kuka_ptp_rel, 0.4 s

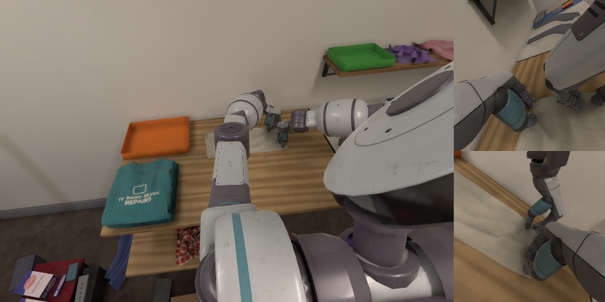R joints 109 33 -109 87 47 -51 75, 852 -100 801, -1 -1 -100, 100 3 -1, 14, tips 21 41 153, 30 75 155, 6 75 154. L joints 101 1 -91 25 110 -47 -45, 979 -69 804, 0 1 -100, -54 84 1, 22, tips 22 -37 153, 30 -79 154, 6 -79 154. Torso joints 454. Base. Camera -30 212 1660, 71 -1 -71, -8 -99 -6

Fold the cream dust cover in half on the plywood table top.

R: GRIP(14.9)
L: PTP_REL {A1 -0.14, A2 -0.46, A3 0.32, A4 -1.07, A5 0.19, A6 -0.21, A7 -0.78}
L: GRIP(22.7)
L: SET_thumb({thumb_x -1.1, thumb_y 0.8, thumb_z 0.0})
